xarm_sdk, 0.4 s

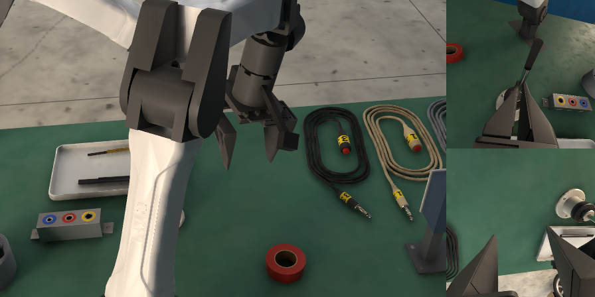R 386 -172 99, -14 19 -97, -94 28 19, 75. L 267 -89 114, -57 -66 -49, -76 65 1, 7. Camera -103 -647 664, 53 58 -62, 73 -69 -2
right.set_servo_cartesian([386.3, -171.5, 99.5, 169.1, 8.0, -108.3])
right.set_gripper_position(850)
left.set_servo_cartesian([267.5, -89.5, 114.2, 178.6, -60.9, -129.3])
left.set_gripper_position(76)

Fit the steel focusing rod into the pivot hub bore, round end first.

right.set_servo_cartesian([386.3, -171.8, 99.3, 169.2, 8.0, -108.4])
left.set_servo_cartesian([267.7, -88.4, 110.1, 178.4, -59.7, -129.3])
left.set_gripper_position(360)
